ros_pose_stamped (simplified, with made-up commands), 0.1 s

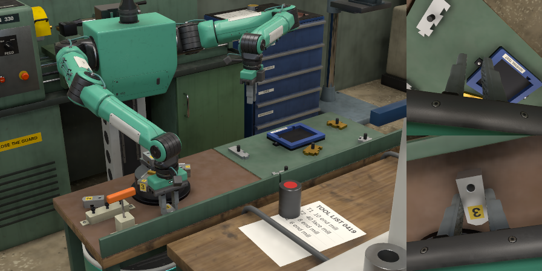R 811 -180 24, 0 1 -100, 10 -99 -1, 27. L 501 293 183, -1 0 -100, -59 81 0, 20. Camera 2175 -732 937, -82 40 -42, 45 89 -3
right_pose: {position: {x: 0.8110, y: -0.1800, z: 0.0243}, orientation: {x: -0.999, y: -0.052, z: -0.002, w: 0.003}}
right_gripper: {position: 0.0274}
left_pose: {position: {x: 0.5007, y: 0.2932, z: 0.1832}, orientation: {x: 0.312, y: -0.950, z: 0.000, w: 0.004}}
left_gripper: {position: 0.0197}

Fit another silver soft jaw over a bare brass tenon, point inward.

right_pose: {position: {x: 0.8096, y: -0.1804, z: 0.0450}, orientation: {x: -0.999, y: -0.048, z: -0.001, w: 0.002}}
right_gripper: {position: 0.0014}
left_pose: {position: {x: 0.5008, y: 0.2932, z: 0.1831}, orientation: {x: 0.311, y: -0.950, z: 0.000, w: 0.004}}
